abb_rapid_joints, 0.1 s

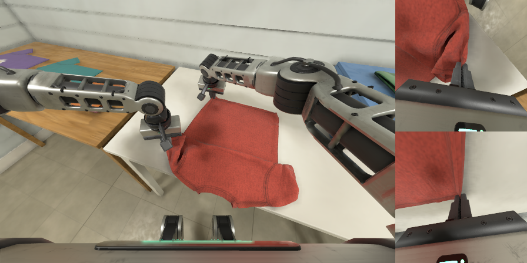R joints 84 0 -105 38 73 -64 67, 664 -76 809, 41 -15 -90, 34 94 0, 3. L joints 88 36 -103 117 78 -78 91, 375 108 818, 7 1 -100, -15 99 0, 3. Torso joints 348. Base. Head 0 52. Camera 116 0 1214, 62 0 -78, 0 -100 0
T_ROB_R: MoveAbsJ [83.8,-0.1,-105.0,38.3,73.2,-63.7,66.6], vmax, fine, tool0;
T_ROB_R: g_MoveTo 2.9;
T_ROB_L: MoveAbsJ [87.9,36.1,-102.9,117.1,77.8,-78.2,91.4], vmax, fine, tool0;
T_ROB_L: g_MoveTo 2.9;
Set_torso [347.7];
Set_base [0.0,0.0,0.0];
Set_head [0.1,51.6];

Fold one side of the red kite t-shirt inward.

T_ROB_R: MoveAbsJ [83.7,-0.7,-104.9,37.3,73.3,-63.7,66.1], vmax, fine, tool0;
T_ROB_R: g_MoveTo 1.6;
T_ROB_L: MoveAbsJ [87.8,36.4,-102.9,118.1,77.5,-78.5,93.6], vmax, fine, tool0;
T_ROB_L: g_MoveTo 1.9;
